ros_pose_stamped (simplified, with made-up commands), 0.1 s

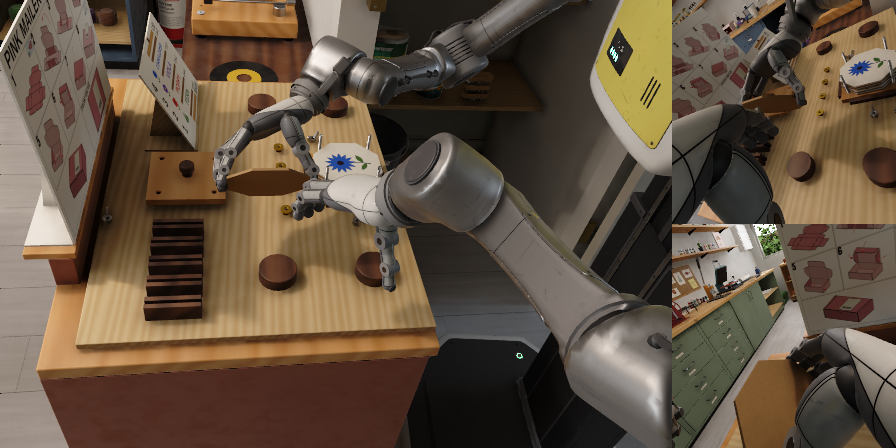R 600 9 152, -7 81 -58, 100 9 2, 104, tips 8 -17 129, 25 121 131, 7 119 132, -11 119 129. L 483 147 174, 3 -4 -100, -67 74 -5, 104, tips 7 26 126, 25 -127 125, 7 -128 126, -11 -129 122. Base. Camera 581 695 735, -10 -72 -69, -99 3 11
right_pose: {position: {x: 0.5996, y: 0.0089, z: 0.1521}, orientation: {x: -0.594, y: -0.660, z: -0.315, w: 0.334}}
right_gripper: {position: 0.1037}
right_thumb: {thumb_x: 0.0081, thumb_y: -0.0166, thumb_z: 0.1287}
right_index: {index_x: 0.0253, index_y: 0.1208, index_z: 0.1306}
right_middle: {middle_x: 0.0067, middle_y: 0.1185, middle_z: 0.1321}
right_ring: {ring_x: -0.0111, ring_y: 0.1189, ring_z: 0.1291}
left_pose: {position: {x: 0.4835, y: 0.1475, z: 0.1742}, orientation: {x: -0.357, y: 0.934, z: -0.022, w: 0.006}}
left_gripper: {position: 0.1037}
left_thumb: {thumb_x: 0.0068, thumb_y: 0.0259, thumb_z: 0.1259}
left_index: {index_x: 0.0251, index_y: -0.1270, index_z: 0.1249}
left_middle: {middle_x: 0.0066, middle_y: -0.1277, middle_z: 0.1258}
left_ring: {ring_x: -0.0109, ring_y: -0.1286, ring_z: 0.1220}
base: {forward: 0.0000, left: 0.0000, turn_left: 0.000}

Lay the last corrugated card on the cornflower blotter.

right_pose: {position: {x: 0.5651, y: -0.0324, z: 0.1456}, orientation: {x: -0.621, y: -0.693, z: -0.247, w: 0.270}}
right_thumb: {thumb_x: 0.0068, thumb_y: -0.0113, thumb_z: 0.1297}
right_index: {index_x: 0.0250, index_y: 0.1138, index_z: 0.1331}
right_middle: {middle_x: 0.0067, middle_y: 0.1162, middle_z: 0.1322}
right_ring: {ring_x: -0.0111, ring_y: 0.1144, ring_z: 0.1304}
left_pose: {position: {x: 0.4834, y: 0.1478, z: 0.1742}, orientation: {x: -0.357, y: 0.934, z: -0.022, w: 0.007}}
left_thumb: {thumb_x: 0.0070, thumb_y: 0.0259, thumb_z: 0.1260}
left_middle: {middle_x: 0.0065, middle_y: -0.1275, middle_z: 0.1262}
left_ring: {ring_x: -0.0109, ring_y: -0.1286, ring_z: 0.1219}
